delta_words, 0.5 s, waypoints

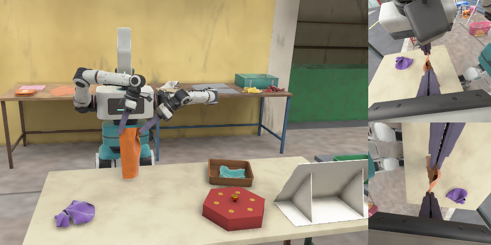R -291 534 1519, -32 94 -11, 22 -4 -97, 2. L -188 534 1542, -74 64 -19, -22 3 98, 2. Base. Camera 1606, 1 30 95, 100 -4 0

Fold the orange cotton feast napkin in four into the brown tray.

R left 5 down 14 away 10 tipaway 0 close 2 L left 1 down 12 away 10 tipaway 0 open 1
